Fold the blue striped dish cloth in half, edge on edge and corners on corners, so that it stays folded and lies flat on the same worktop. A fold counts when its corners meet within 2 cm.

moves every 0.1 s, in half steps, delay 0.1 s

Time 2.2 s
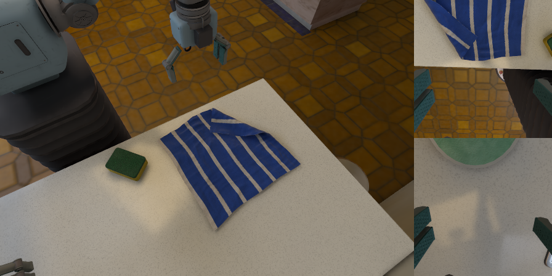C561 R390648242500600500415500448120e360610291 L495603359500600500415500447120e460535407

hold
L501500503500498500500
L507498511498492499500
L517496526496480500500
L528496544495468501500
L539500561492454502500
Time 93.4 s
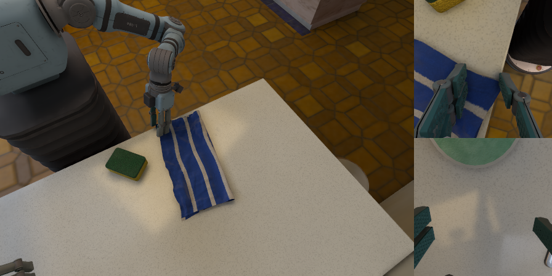C561 R390648242500600500415500447120e360610291 L460664359481594470430509571045e471628433

L526466515506500501506
L526474515506500501500
L521482512504500500500
L512490507
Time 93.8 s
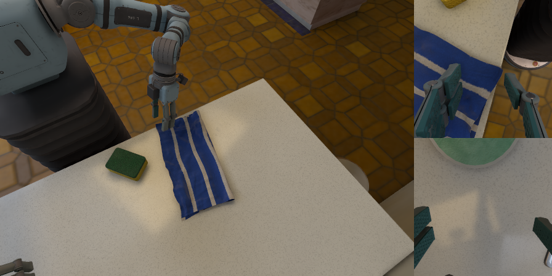C561 R390648242500600500415500447120e360610291 L464657361481595474431506572056e475620434

hold
hold
hold
L511502481500490500500
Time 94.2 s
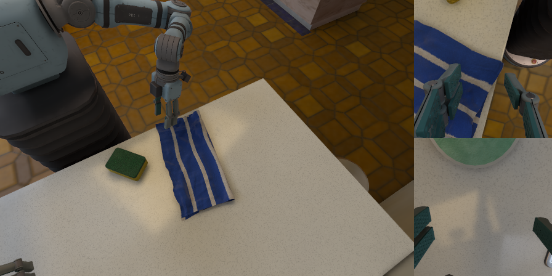C561 R390648242500600500415500448120e360610291 L466656362481595474431505572056e475619434

L524502458497482501503
L534502436497472501500
L540502426497466501505
L545502417496462500500
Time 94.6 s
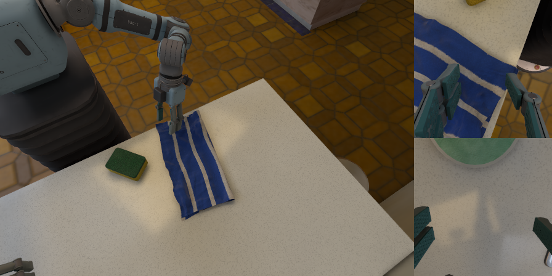C561 R390648242500600500415500447120e360610291 L471657353484594470421505561061e471634418

L545502417494462499500
L545502417490462497500
L544500419488462498504
L547500418492460498500
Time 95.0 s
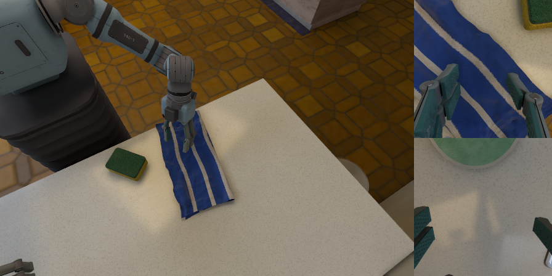C561 R390648242500600500415500447120e360610291 L479657338490593464409506542062e468640403

L548500417499460497500
L545500417503462499500
L546500416501462498504
L545500417498462496500
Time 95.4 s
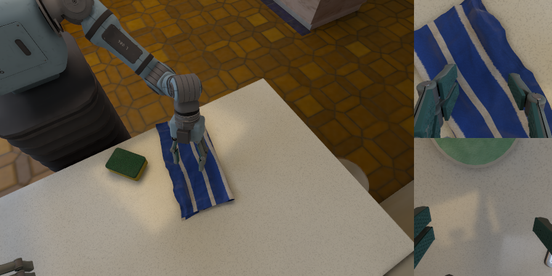C561 R390648242500600500415500447120e360610291 L489658321499592462401505516066e463640384

L545500422496462495500
L543504425496464495500
L539512432496470495500
L531524446495482497500
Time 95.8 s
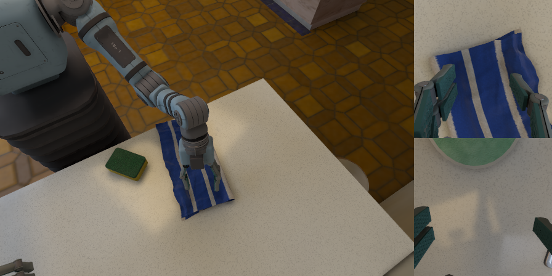C561 R390648242500600500415500447120e360610291 L499659303509592462401505489070e459630366

L526534459497490498500
L516536477498496496500
L510530487
L503524495
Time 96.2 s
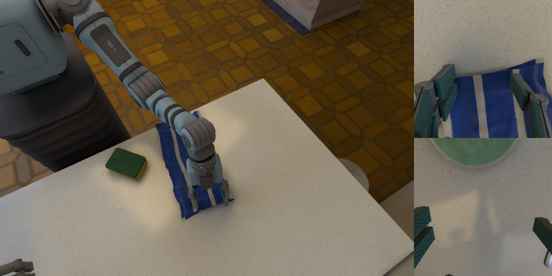C561 R390648242500600500415500447120e360610291 L503666295512592462402505483070e459627362

L501516498
hold
hold
hold
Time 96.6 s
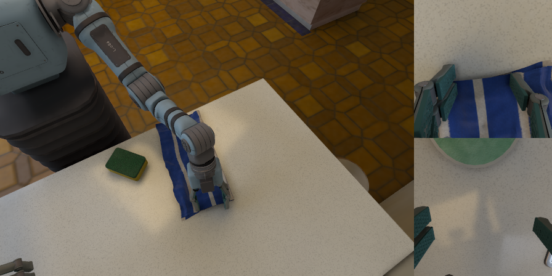C561 R390648242500600500415500447120e360610291 L503668295513591461402506482070e458628362

L503506495
L506504490
L509504484
L510504483
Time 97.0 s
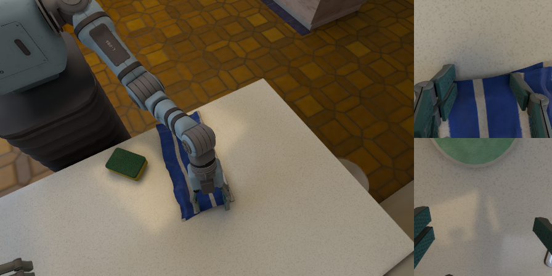C561 R390648242500600500415500447120e360610291 L504668293513591461402506482070e459625360

L510504483
L509504484
hold
L502504497
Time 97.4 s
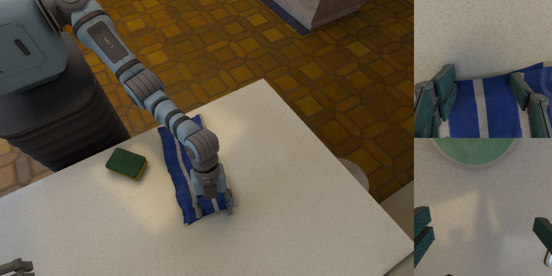C561 R390648242500600500415500447120e360610291 L506668291513591462402506482070e459620358

hold
hold
L501494498
L501484498500500500503
L500472500500498500500
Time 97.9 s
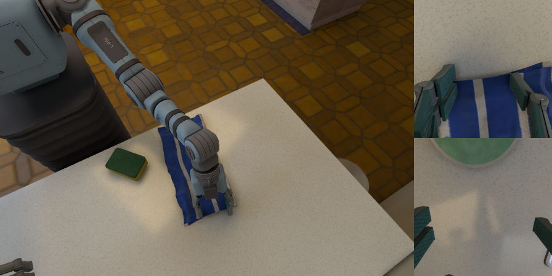C561 R390648242500600500415500447120e360610291 L506667290513591461402506482070e459620358

L493462505497496501503
L477454512495492504500
L460452521492490507506
L448452526490486510500
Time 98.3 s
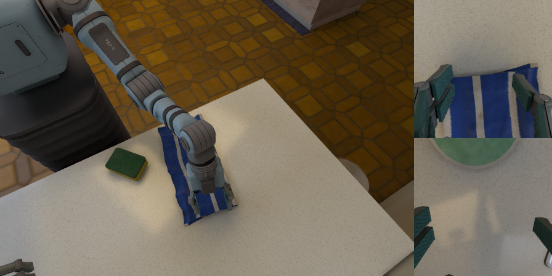C561 R390648242500600500415500447120e360610290 L503659292513591460403505478078e459623359

L441450531489484512505
L438452532489482512500
L442456529489484512500
L452462523491488511500
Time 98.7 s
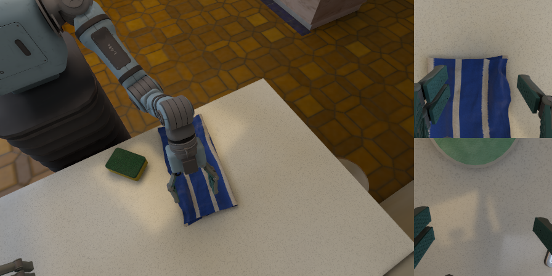C561 R390648242500600500415500447120e360610290 L491648298514587453406497466088e456633364

L467472518495492509500
L481486510498496508500
L494496503500498504503
L500500500
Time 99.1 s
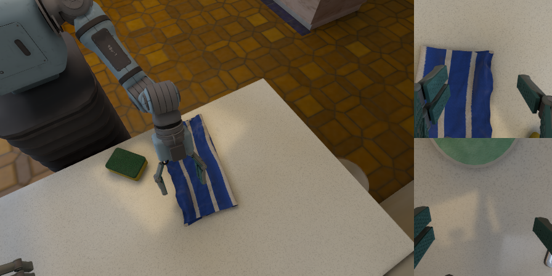C561 R390648242500600500415500447120e360610290 L485644301512586450408491461088e455636366

hold
hold
hold
hold
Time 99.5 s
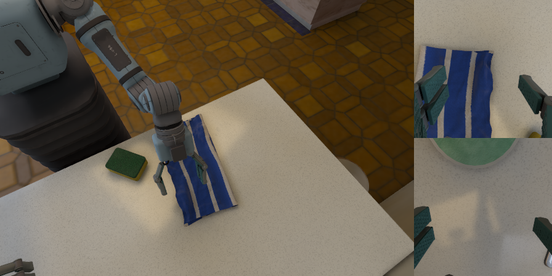C561 R390648242500600500415500447120e360610291 L485644301512586451408490461091e455636366

hold
hold
hold
hold
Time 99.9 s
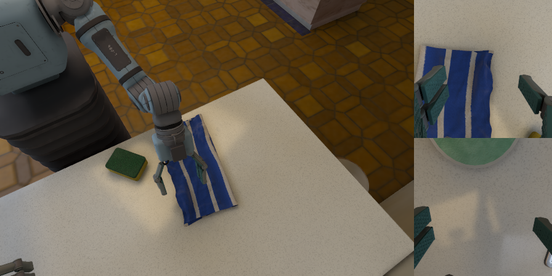C561 R390648242500600500415500447120e360610291 L485644301512586451408490461091e455636366

hold
hold
hold
hold
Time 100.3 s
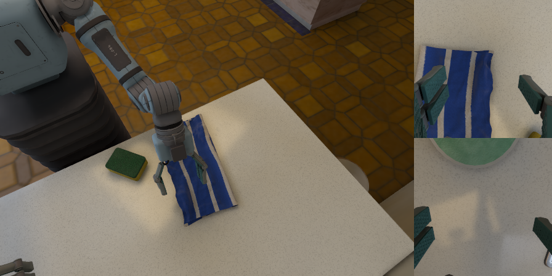C561 R390648242500600500415500447120e360610291 L485644301512586451408490461091e455636366

done
